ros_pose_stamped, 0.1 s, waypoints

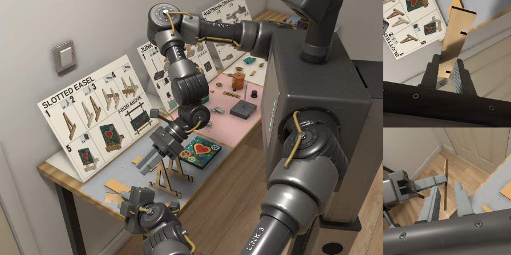R 463 86 1051, 63 54 -57, 48 -84 -26, 24. L 505 155 986, 61 -66 -44, 11 62 -78, 25. Base. Camera 276 853 1791, 6 -79 -61, -100 -9 3
right_pose: {position: {x: 0.4629, y: 0.0863, z: 1.0506}, orientation: {x: -0.868, y: -0.171, z: -0.406, w: 0.229}}
right_gripper: {position: 0.0245}
left_pose: {position: {x: 0.5048, y: 0.1551, z: 0.9857}, orientation: {x: -0.095, y: 0.843, z: -0.425, w: 0.316}}
left_gripper: {position: 0.0249}
base: {forward: 0.0000, left: 0.0000, turn_left: 0.000}

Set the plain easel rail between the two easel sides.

right_pose: {position: {x: 0.4629, y: 0.0859, z: 1.0502}, orientation: {x: -0.868, y: -0.174, z: -0.404, w: 0.230}}
left_pose: {position: {x: 0.5140, y: 0.1659, z: 0.9944}, orientation: {x: -0.196, y: 0.795, z: -0.485, w: 0.307}}
left_gripper: {position: 0.0002}
base: {forward: -0.0004, left: 0.0000, turn_left: 0.000}
